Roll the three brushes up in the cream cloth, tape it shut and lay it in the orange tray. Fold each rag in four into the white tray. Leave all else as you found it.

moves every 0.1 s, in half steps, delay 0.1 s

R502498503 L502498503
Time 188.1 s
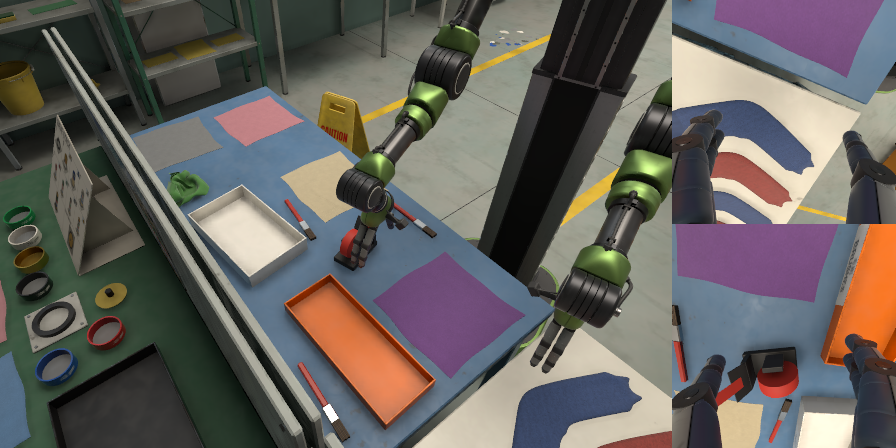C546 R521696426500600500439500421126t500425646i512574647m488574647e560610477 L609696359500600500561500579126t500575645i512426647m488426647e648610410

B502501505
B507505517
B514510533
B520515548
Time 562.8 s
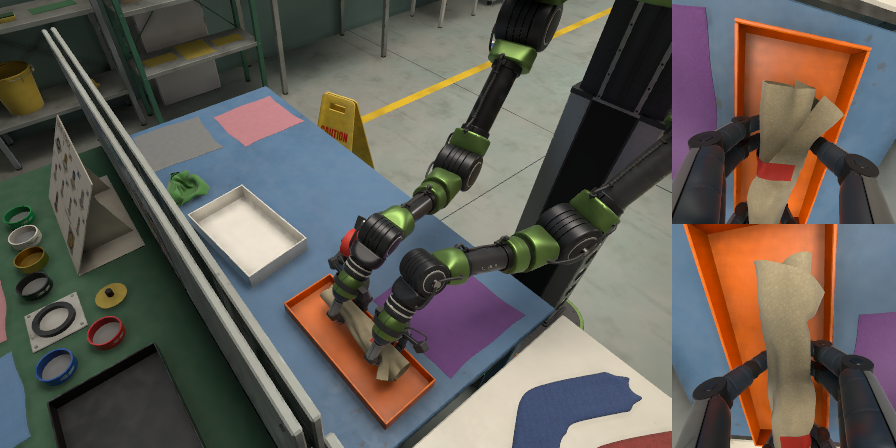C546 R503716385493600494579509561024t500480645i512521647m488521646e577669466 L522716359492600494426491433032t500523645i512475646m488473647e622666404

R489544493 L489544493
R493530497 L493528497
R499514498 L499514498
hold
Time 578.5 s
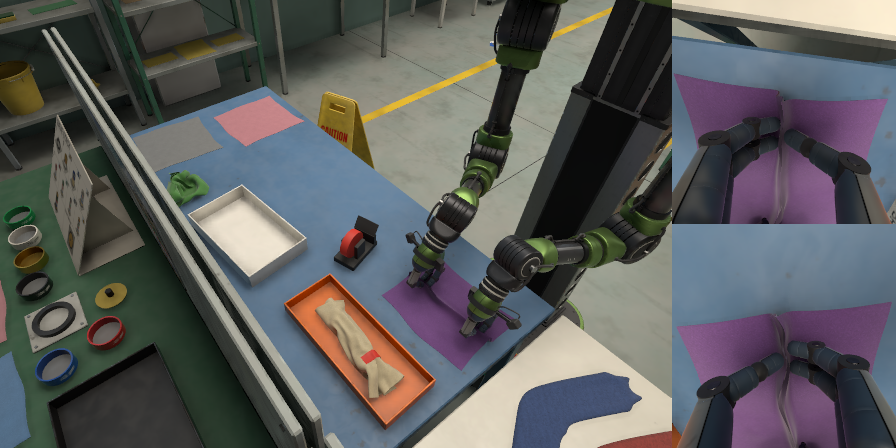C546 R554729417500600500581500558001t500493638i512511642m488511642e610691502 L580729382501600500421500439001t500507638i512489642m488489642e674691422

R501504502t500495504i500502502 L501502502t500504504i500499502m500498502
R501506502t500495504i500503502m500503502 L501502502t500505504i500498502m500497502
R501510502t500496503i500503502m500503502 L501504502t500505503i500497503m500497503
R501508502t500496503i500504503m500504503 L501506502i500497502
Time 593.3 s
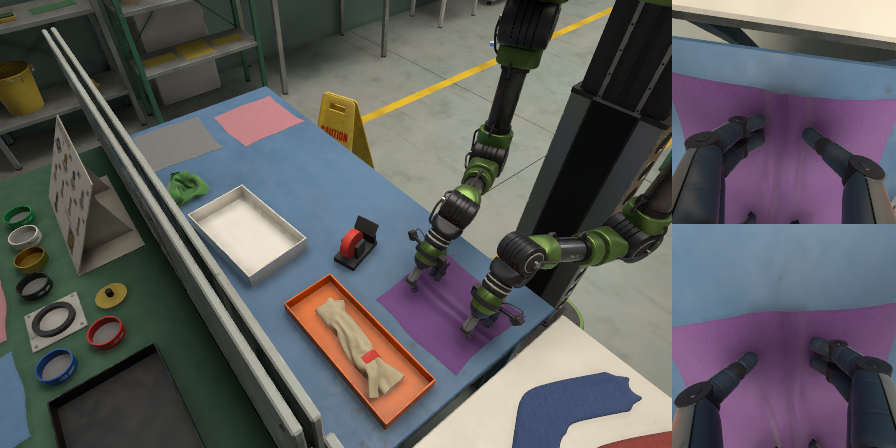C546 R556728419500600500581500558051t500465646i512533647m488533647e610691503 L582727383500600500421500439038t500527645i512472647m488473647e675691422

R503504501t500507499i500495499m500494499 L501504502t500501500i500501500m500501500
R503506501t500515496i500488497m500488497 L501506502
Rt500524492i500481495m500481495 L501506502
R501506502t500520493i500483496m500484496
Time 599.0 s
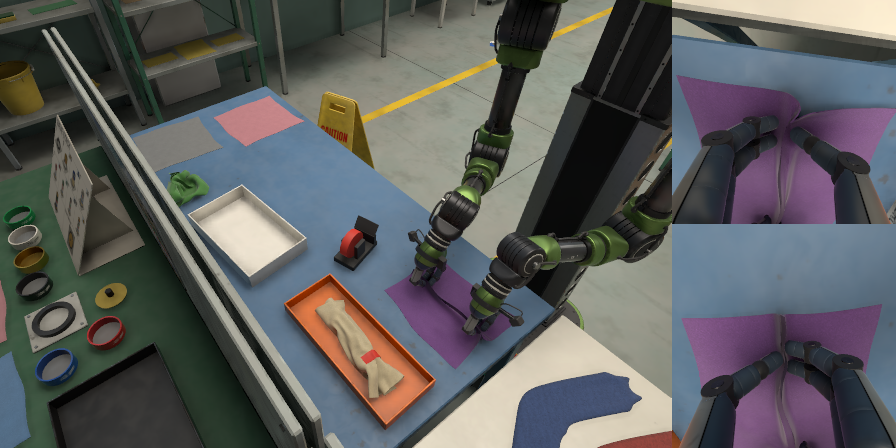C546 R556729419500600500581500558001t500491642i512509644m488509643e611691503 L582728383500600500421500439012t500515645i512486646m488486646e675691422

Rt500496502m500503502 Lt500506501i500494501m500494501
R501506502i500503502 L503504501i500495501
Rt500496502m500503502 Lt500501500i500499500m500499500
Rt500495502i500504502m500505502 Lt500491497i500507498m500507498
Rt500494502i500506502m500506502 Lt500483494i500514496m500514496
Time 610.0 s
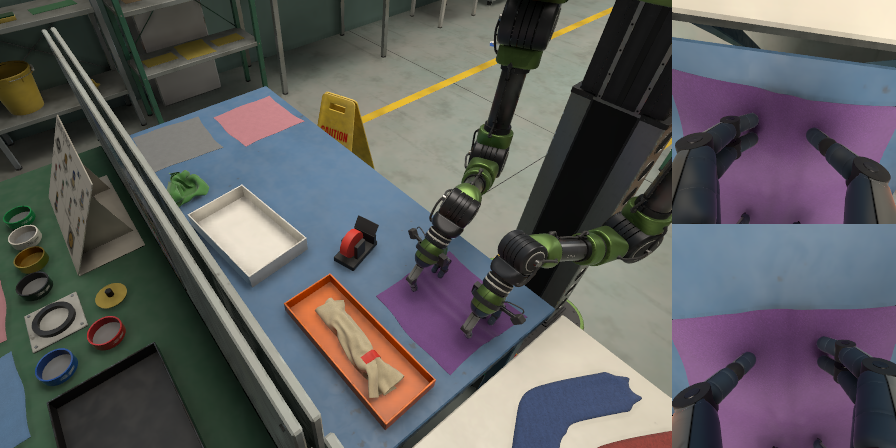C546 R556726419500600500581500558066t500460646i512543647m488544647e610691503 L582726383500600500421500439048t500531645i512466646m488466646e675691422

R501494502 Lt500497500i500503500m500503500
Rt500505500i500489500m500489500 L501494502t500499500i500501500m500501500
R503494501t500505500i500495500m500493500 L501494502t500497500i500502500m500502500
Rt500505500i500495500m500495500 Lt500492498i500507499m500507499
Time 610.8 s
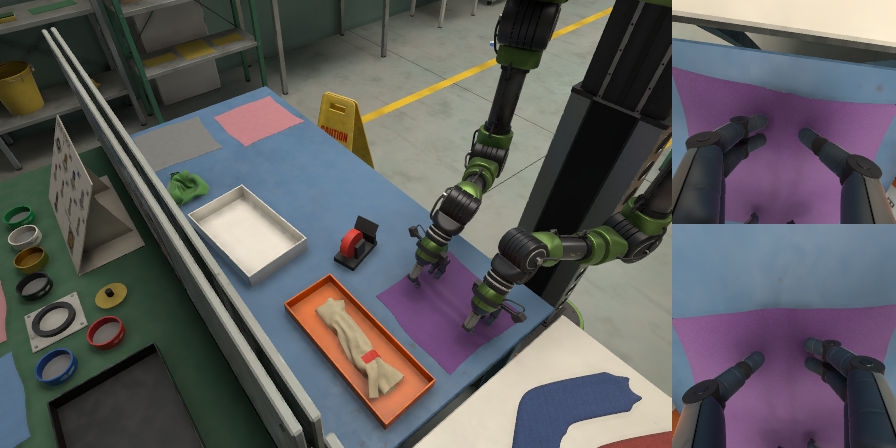C546 R556724419500600500581500558041t500471646i512529647m488529647e610691502 L582724383500600500421500439035t500525645i512474646m488474646e675691422

Rt500503499i500498499m500498499 Lt500497500i500503500m500503500
Rt500510497i500492498m500492498 Lt500503501i500500501m500500501
Rt500499500i500500501m500500501
R501498502t500504500i500497500m500497500
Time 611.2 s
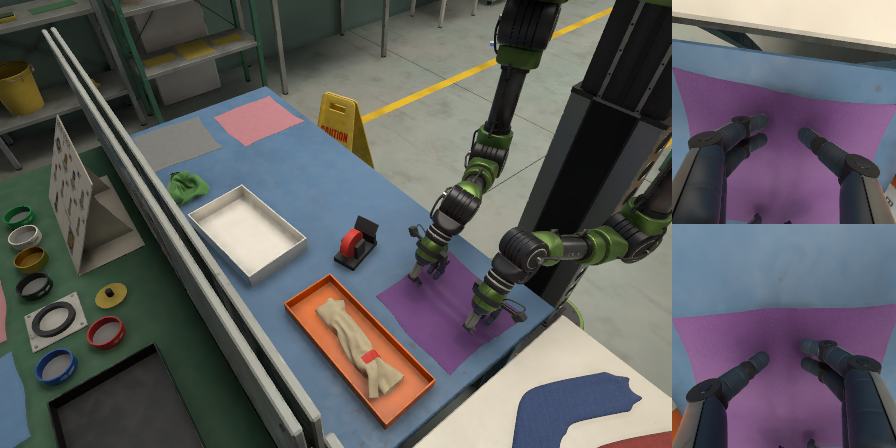C546 R556724419500600500581500558032t500476644i512525646m488525646e610691502 L582724383500600500421500439032t500524645i512475646m488475646e675691422

Rt500495502i500502501m500502501
L501498502
Rt500496501
hold
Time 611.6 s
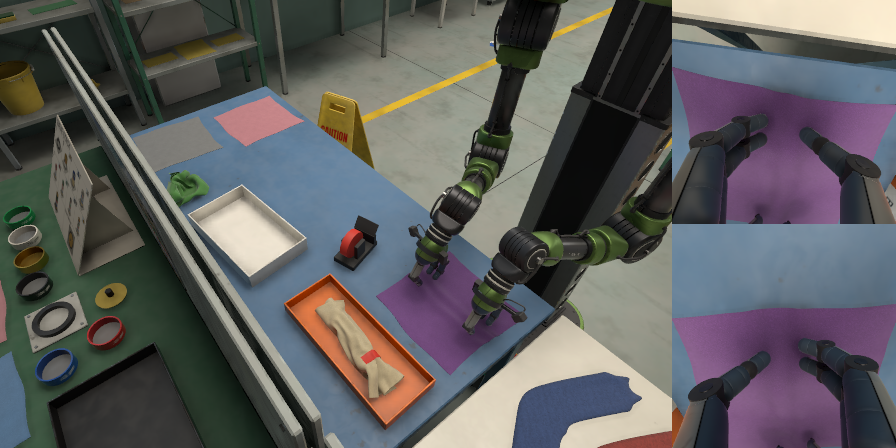C546 R556724419500600500581500558032t500475645i512524646m488524646e610691502 L582724383500600500421500439034t500526646i512475647m488474647e675691422

hold
R502504503 L500504500
R502508503 L498508501500502500500m500501500
R503512505500502500500 L497512499500504500500
R505512504 L497514499
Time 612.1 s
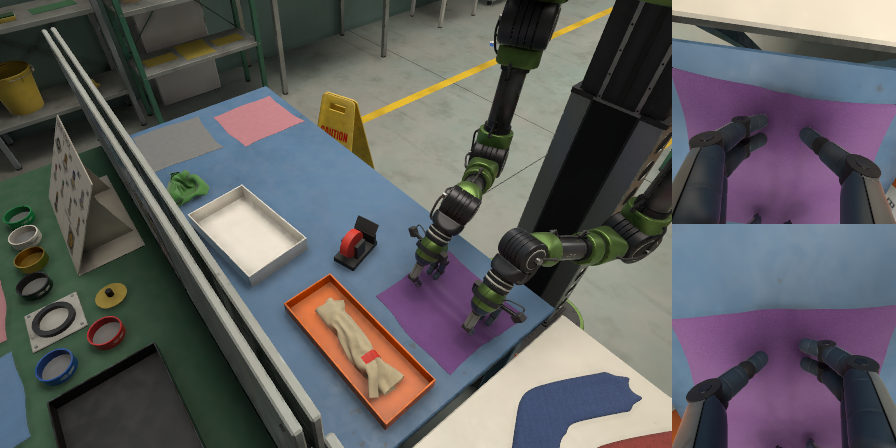C546 R556725419500600500581500558034t500474645i512525646m488525646e610691502 L582725383500600500421500439034t500526646i512475647m488475647e675691422

R505512504500504500500 L497514499500504500500
R504512502 L498514501
L500508500
R501504502
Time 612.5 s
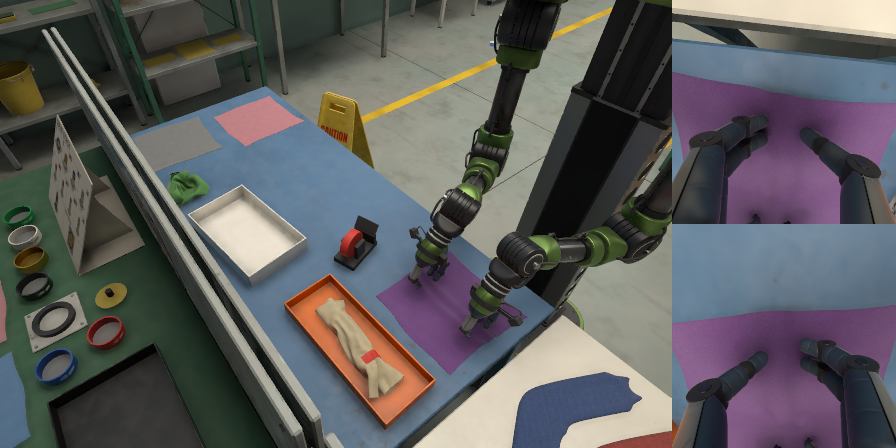C546 R556727420500600500582500557034t500474645i512525646m488525646e611691503 L581727383500600500419500441034t500526646i512475647m488475647e674691422

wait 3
R501500502 L501500502
R501502502 L501502502
R503504501 L501504502
R503506501 L501504502
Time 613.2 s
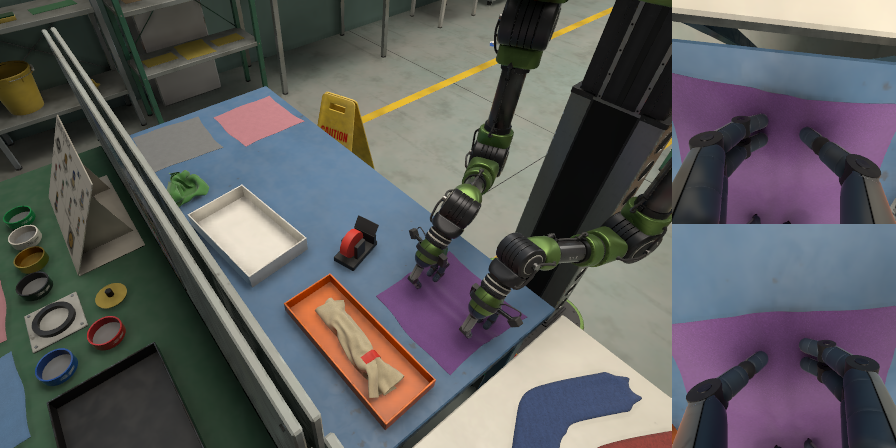C546 R556728420500600500582500557034t500474645i512525646m488525646e611691504 L581728383500600500419500441034t500526646i512475647m488475647e675691422

R503506501 L501506502i500501500
R501508502
Rt500504499i500497499m500497499 L500504500t500496499i500503499m500503499
R501506502t500512497i500491498m500491498 Lt500490497i500507498m500507498
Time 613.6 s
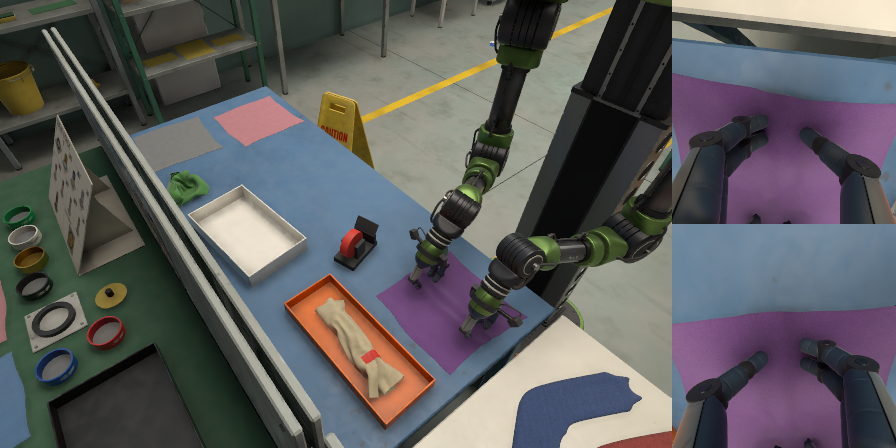C546 R556728420500600500582500557034t500474645i512525646m488524646e611691504 L581728383500600500419500441033t500526646i512475647m488476647e675691422

R501504502t500519493i500485496m500485496 Lt500485495i500512497m500512497
Rt500519493i500485496m500485496 Lt500487495m500511497
R501502502t500513495i500489497m500489497 Lt500489496i500510497m500510497
Rt500503501i500496500m500496500 L504500502t500496500i500505500m500505500
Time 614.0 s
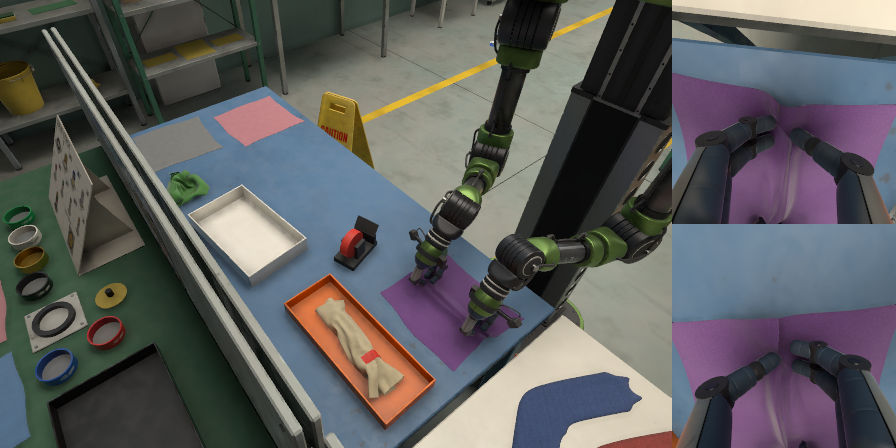C546 R556729420500600500582500557005t500490640i512512643m488513643e611691504 L581729383500600500419500441011t500513641i512485644m488485644e674691422

R503502501t500497504i500501502m500500502 L504502502t500501502i500501501m500500501
Rt500495504i500503502m500502502 L501502502t500504503i500499502m500498502
R501504502i500502502m500502502 Lt500504503
R501506502t500496502i500503502 L500504500i500497502m500498502
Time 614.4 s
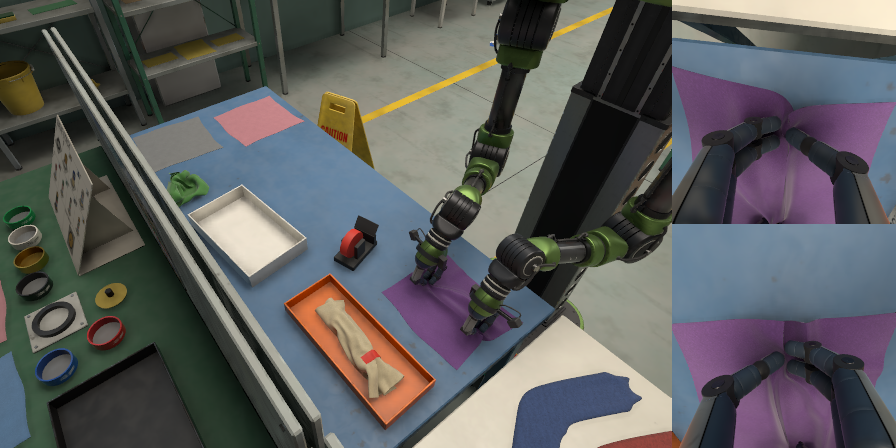C546 R556729420500600500582500557001t500491642i512509643m488510644e611691504 L581729383500600500419500441005t500511642i512489644m488489644e675691422

Rt500496502i500503502m500503502 Lt500503502m500498502
R501506502t500496502
Rt500496502i500504502m500504502 Lm500497501
R501504502t500494502i500506502m500506502 Lt500504501i500495501m500495501
Rt500491502i500509502m500508502 L503504501t500506501i500493501m500493501
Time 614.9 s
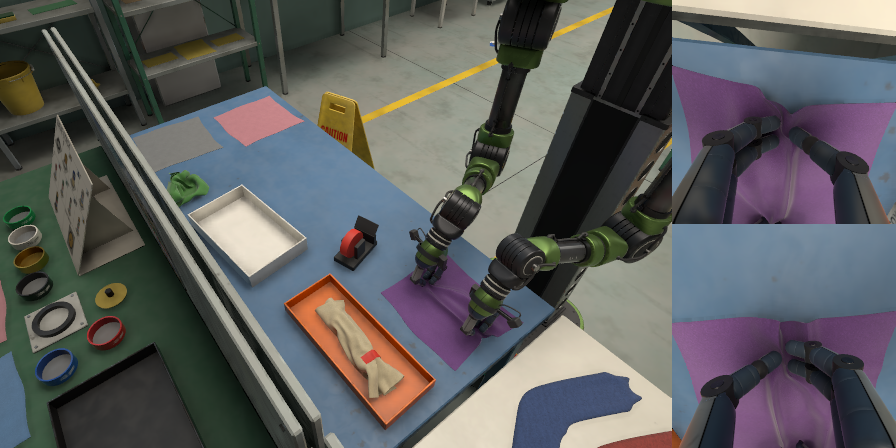C546 R556728419500600500582500557005t500489643i512510644m488511645e611691504 L581728383500600500419500441009t500514644i512488645m488488645e675691422

Rt500491502i500509502m500509502 Lt500507501m500492501
Rt500491502i500509502m500508502 Lt500507502i500493502m500492502
Rt500493502i500508502m500508502 Lt500506502i500494502m500493502
Rt500495502i500505502m500505502 Lt500504501i500496502m500496502
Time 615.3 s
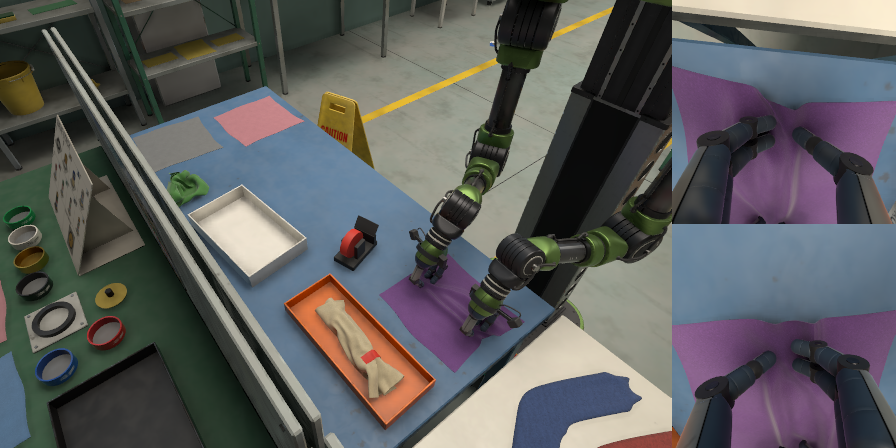C546 R556728419500600500582500557017t500482644i512517646m488517646e611691504 L581728383500600500419500441019t500518645i512483645m488483645e675691422

R501504502t500498501i500503501m500502501 L501504502t500498499i500500501m500501500
Rt500506498i500496499m500495499 Lt500492498i500505499m500505499
Rt500512496i500491497m500490497 Lt500487495i500508497m500509497
Rt500518492i500486495m500486495 Lt500483493i500512496m500513496
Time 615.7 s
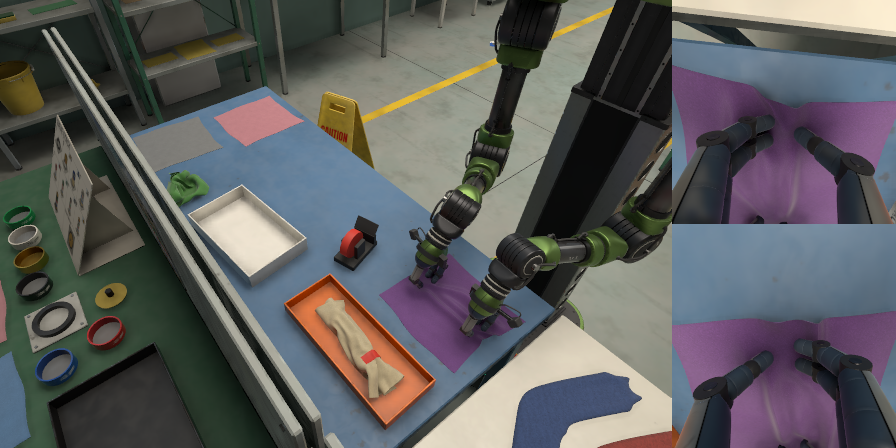C546 R556728419500600500582500557022t500480645i512519646m488519646e611691504 L581728383500600500419500441021t500520645i512482646m488482646e675691422

Rt500516493i500486495m500487495 Lt500486494i500511496m500511496
Rt500512495i500489497m500489497 Lt500490496i500510497m500509497
R502500503t500506498i500494499m500493498 L503500501t500496499i500505499m500505499
R502502503t500504500i500497500m500495499 L503502501t500501502i500501501m500502501
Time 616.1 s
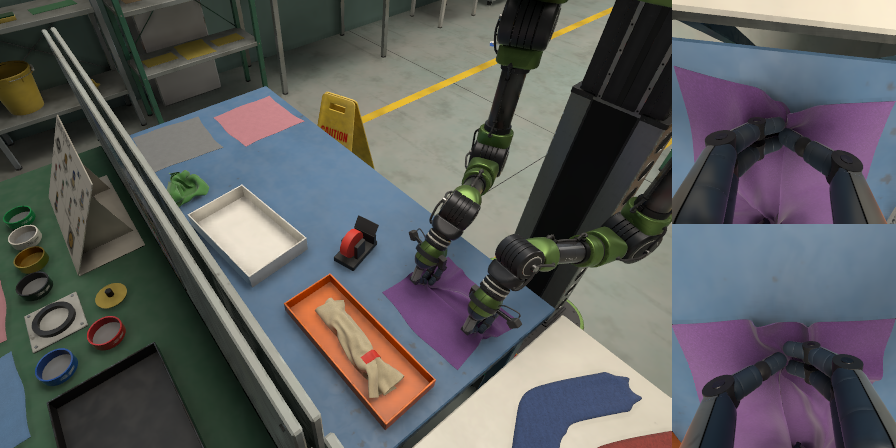C546 R556729419500600500582500557000t500494640i512508642m488508643e611691504 L581729383500600500419500441000t500503639i512492642m488492643e675691422

R501504502t500501501i500499501m500498500 Lt500503503i500499502m500499501
Rt500499502i500500501m500500501 L501504502t500505503i500497502m500498501
Rt500498502i500501501m500501501 Lt500505503i500497502m500497502
R501506502t500497502i500502501m500501501 Li500496502m500497502
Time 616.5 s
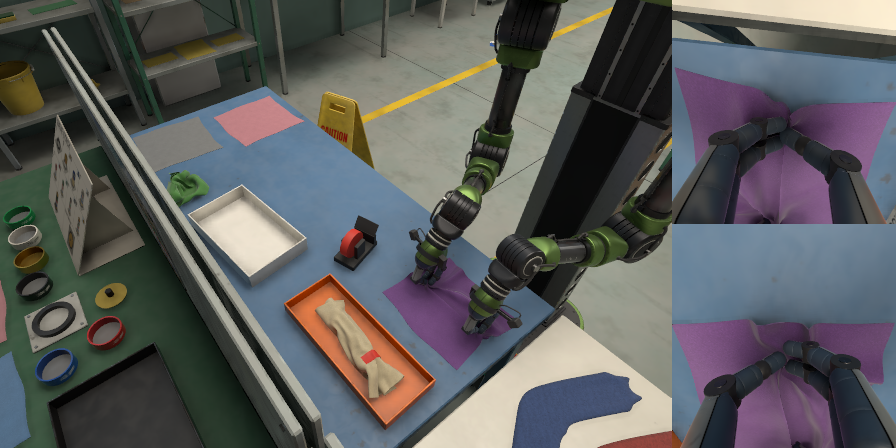C546 R556729420500600500582500557000t500493642i512508644m488508644e611691504 L581729383500600500419500441000t500505641i512494643m488493644e675691422

Rt500497502m500502502 Lt500504502m500496502
Rt500497502i500503502 Lt500504502i500495502
Rt500496502i500504502m500504502 Lt500505502i500495502m500495502
R501504502t500495502i500504502 Lt500505503i500495503
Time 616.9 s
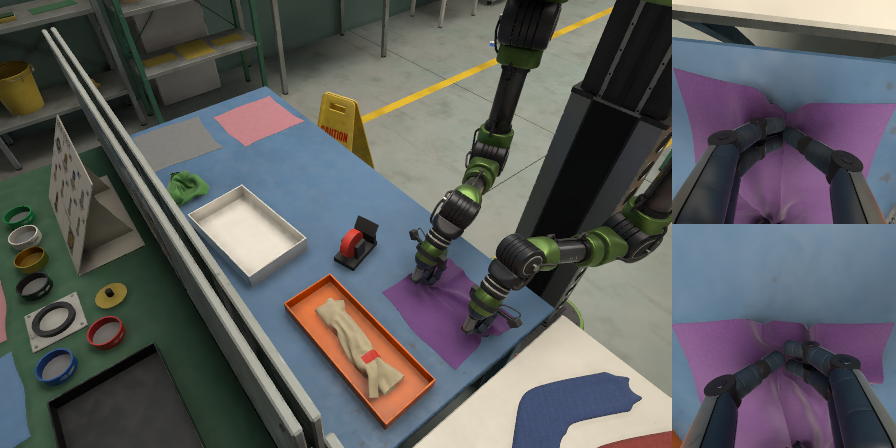C546 R556728420500600500582500557000t500491643i512508644m488508645e611691504 L581729383500600500419500441000t500508643i512493644m488492644e675691422

Ri500504502 L503504501t500506502
Rt500500501i500501501m500501501 Lt500502501i500497502m500498501
Rt500507498i500496499m500495499 Lt500493497i500504499m500506498
Rt500514493i500491496m500490496 Lt500485493i500509496m500511496
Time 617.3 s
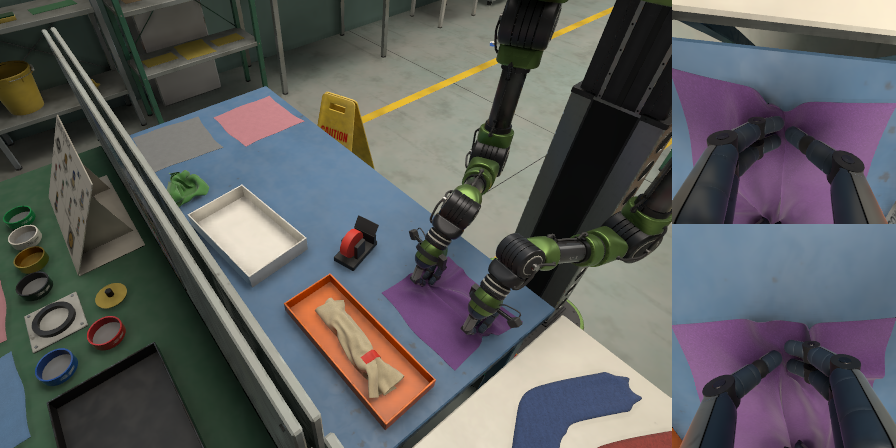C546 R556728420500600500582500557003t500489644i512509645m488509645e611691504 L581728383500600500419500441003t500510644i512491645m488490645e675691422

Rt500515492i500489495m500488495 L503504501t500485492i500510495m500512495
Rt500514492i500489495m500488495 Lt500488494i500509497m500510496
R501502502t500514493 L500502500i500508497
Ri500489496
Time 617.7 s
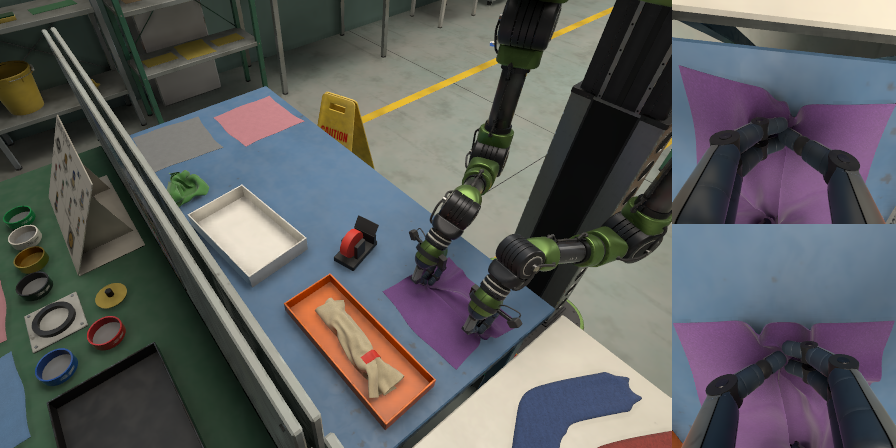C546 R556729420500600500582500557000t500494642i512506644m488507644e611691504 L581729383500600500419500441000t500503641i512495643m488495643e675691422

R501504502 L500504500
Rm500488495 Lt500491496i500507498m500508497
Lt500492496i500506498m500507497
Lt500493497i500505499m500506498
Lt500494498i500504499m500505498
Lt500490495i500508497m500509496
Lt500488494i500509496m500510496
Lm500511495
L503504501
Lt500488493i500510496
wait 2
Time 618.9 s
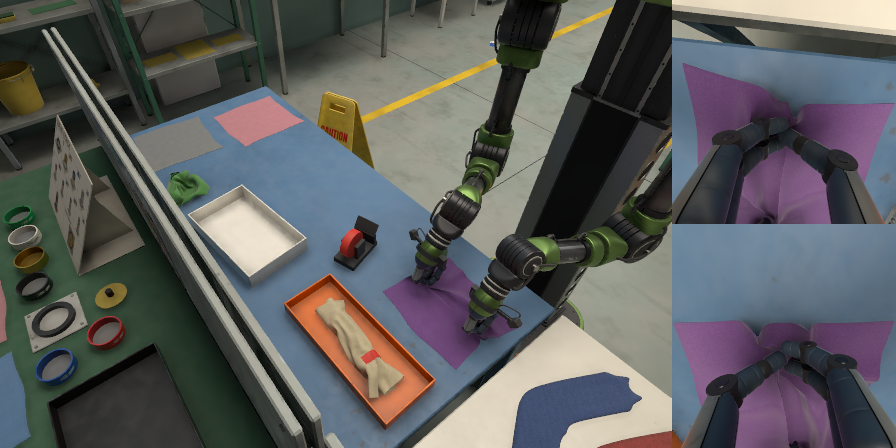C546 R556729420500600500582500557000t500494642i512506644m488507644e611691504 L581729383500600500419500441000t500503642i512496644m488496644e675691422

R501500502 L503498501
R501492502 L503492501
R501486502 L501486502
R501478502 L501478502
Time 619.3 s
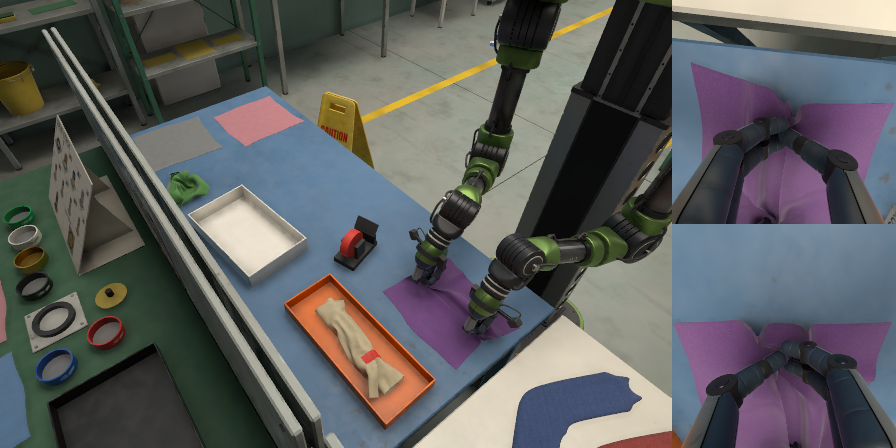C546 R556728420500600500582500557000t500493643i512505644m488507644e611691504 L581728383500600500419500441000t500503642i512497644m488496644e675691422

R501474502 L501474502
R503470501 L501470502
R502468499 L501468502
R502472499 L501472502t500504505i500499503m500499503
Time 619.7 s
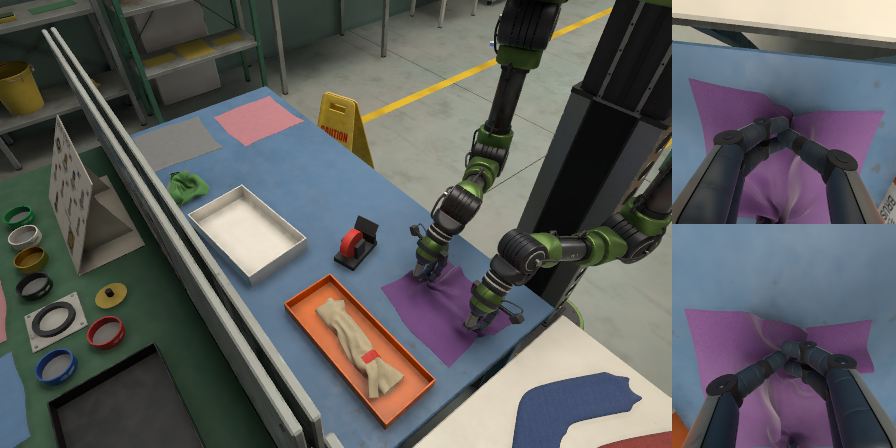C546 R556724420500600500582500557000t500494643i512506644m488506644e611691503 L581724383500600500419500441000t500502641i512497644m488497644e674691422

R500482500
L503492501t500504503i500498502m500498502
Lt500494497i500506497m500506497
Lt500495498i500505498m500505498
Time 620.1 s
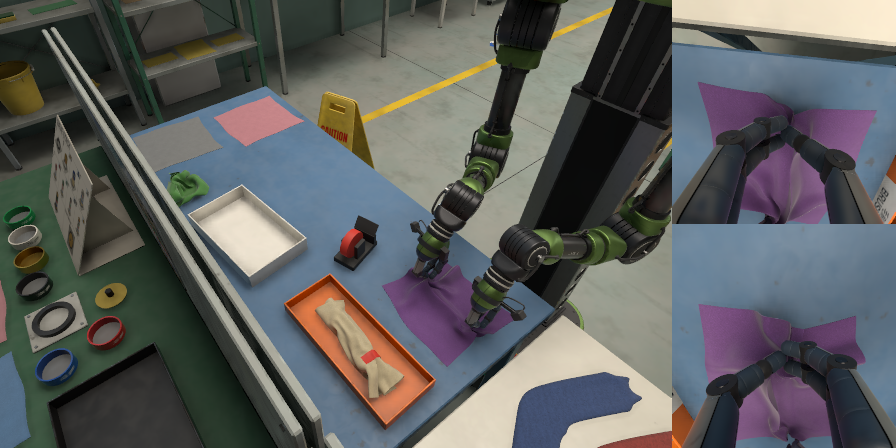C546 R556721420500600500582500557000t500494643i512506644m488506644e610691502 L581721383500600500419500441000t500505645i512495647m488495647e673691422

Lt500498499i500503499m500503499
Lt500499500
hold
L501498502
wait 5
L499500503t500499500i500501500m500501500
L499498503t500501500i500499500m500499500
L498498504t500509500i500491500m500491500
L498496504t500505500i500496500m500496500
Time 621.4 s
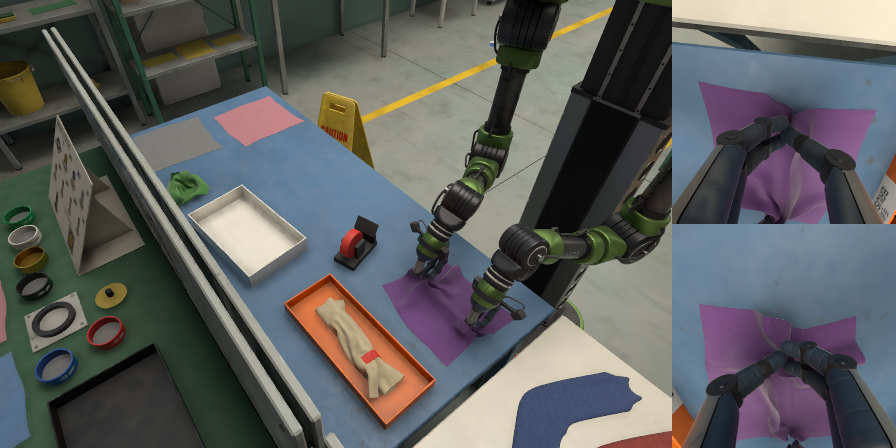C546 R556721420500600500582500557000t500494643i512506644m488506644e610691502 L581721383500600500419500441000t500505645i512496646m488495646e673691421

L496498505t500510500i500491500m500491500
L495498503t500503500i500497500m500497500
L495498503t500509500i500490500m500490500
L495498503t500502500i500497500m500497500
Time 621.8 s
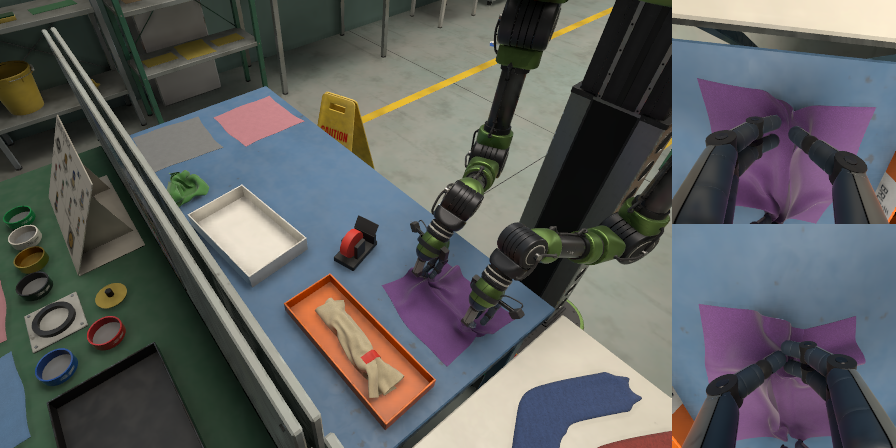C546 R556721420500600500582500557000t500494643i512506644m488506644e610691502 L580721384500600500419500441009t500514645i512488646m488488646e672691421

L494500506t500509500i500491500m500491500
L493502507t500502500i500497500m500497500
L491504508t500508500i500492500m500492500
L491504508t500502500i500497500m500497500
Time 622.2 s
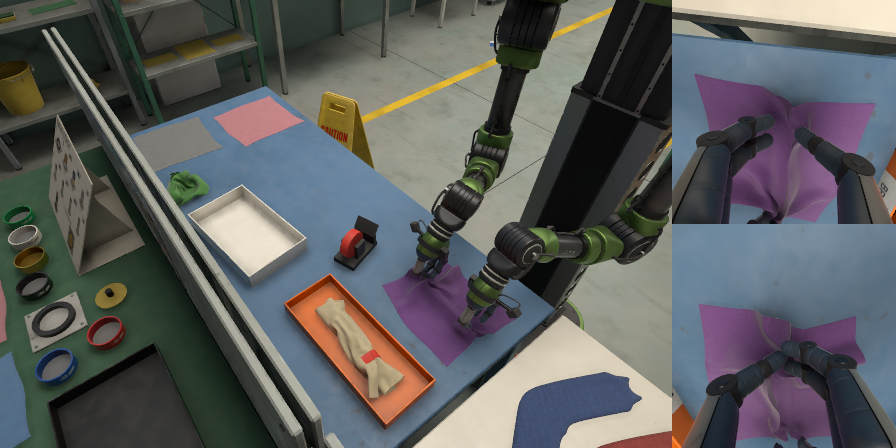C546 R556721420500600500582500557000t500494643i512506644m488506644e610691502 L579721385500600500419500441022t500520645i512481646m488481646e671691421

L491506508t500508500i500492500m500492500
L491508508t500502500i500498500m500498500
L491514508t500507500i500494500m500494500
L493518507
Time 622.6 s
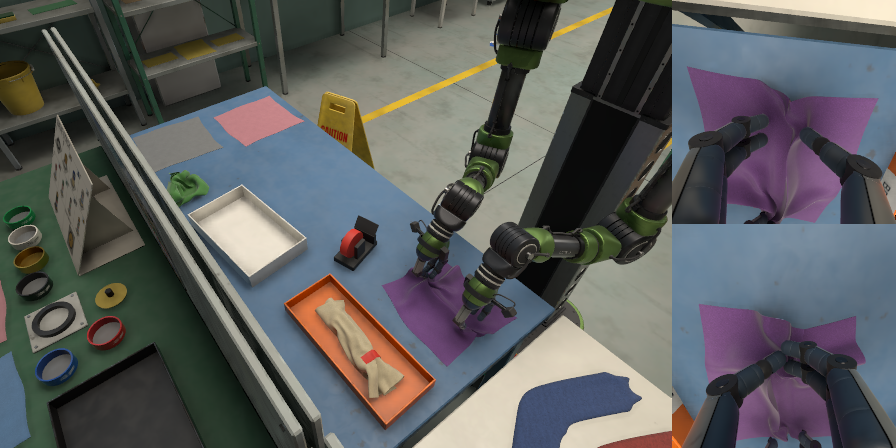C546 R556721420500600500582500557000t500494643i512506644m488506644e610691502 L577722386500600500419500441034t500526645i512475646m488475646e670691421

L496520505i500496500m500496500
L498522504
L499520503
L501514502
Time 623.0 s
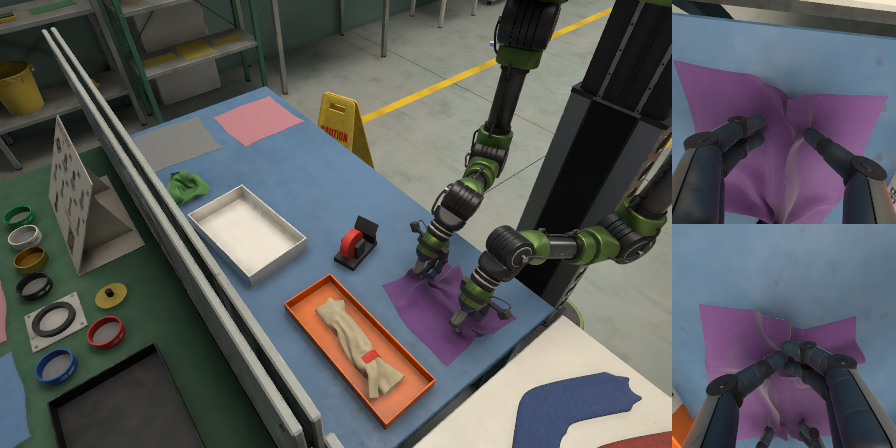C546 R556721420500600500582500557000t500494643i512506644m488506644e610691502 L576726386500600500419500441042t500530645i512471646m488471646e670691421

L500508500
hold
hold
hold
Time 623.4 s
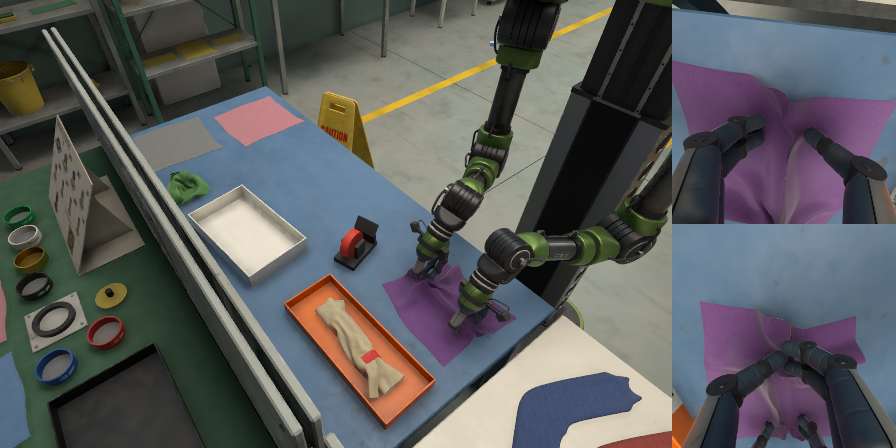C546 R556721420500600500582500557000t500494643i512506644m488506644e610691502 L576727386500600500419500441042t500530645i512471646m488471646e671691421

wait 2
L501500502
L501502502
L501504502
L503506501
L503506501
L503506501t500499500i500501500m500501500
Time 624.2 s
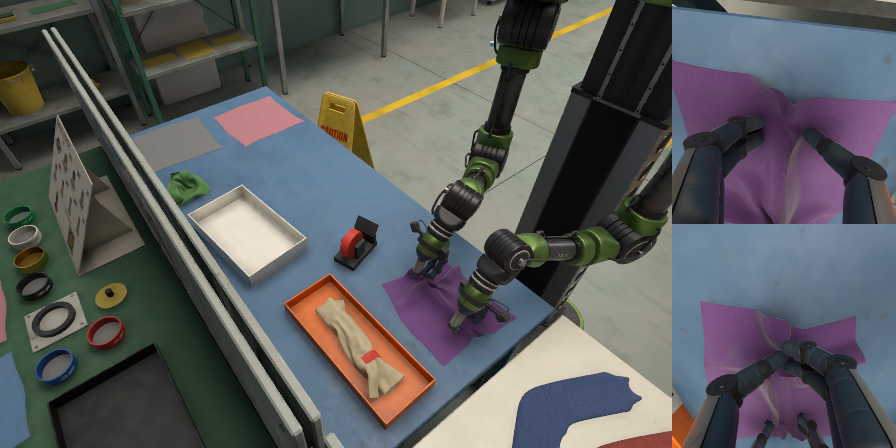C546 R556721420500600500582500557000t500494643i512506644m488506644e610691502 L576728386500600500419500441042t500530645i512471646m488471646e671691421

Lt500495499i500504499m500504499
L503504501t500487497i500510498m500510498
Lt500480494i500516496m500516496
Lt500481494i500515497m500515497
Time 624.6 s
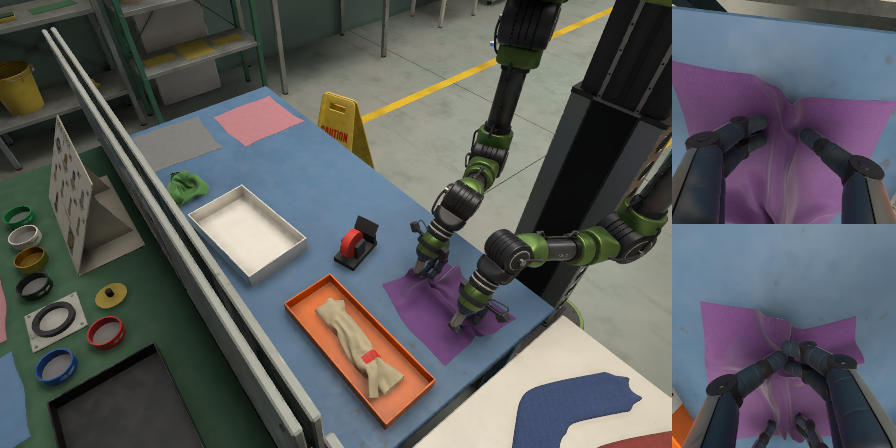C546 R556721420500600500582500557000t500494643i512506644m488506644e610691502 L576728386500600500419500441029t500523643i512477645m488477645e671691421

L501500502t500487496i500511498m500511498
L501500502t500497500i500504500m500504500
Lt500503504i500500502m500500502
L501502502t500505504i500498502m500498502
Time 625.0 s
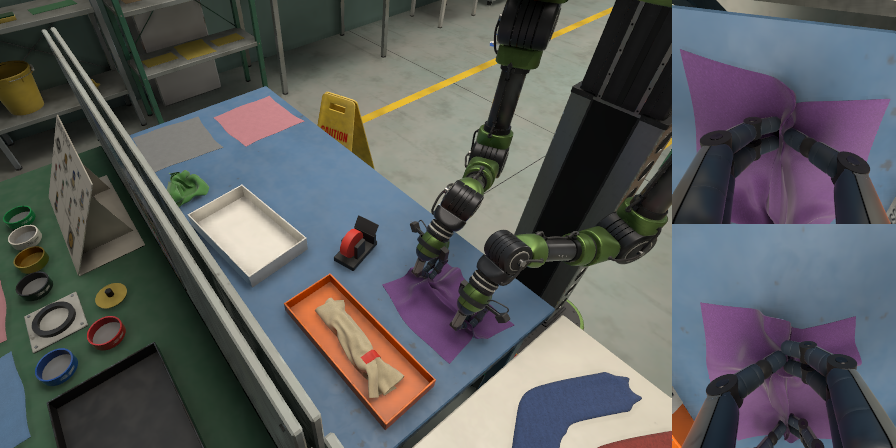C546 R556721420500600500582500557000t500494643i512506644m488506644e610691502 L576729386500600500419500441003t500509640i512488643m488489643e671691421

L501504502t500505503i500497502m500497502
Lt500504502m500497502
Li500497502
L501504502t500503502m500497502
Lt500504502i500496502m500495502
L503504501t500507502i500493502m500492502
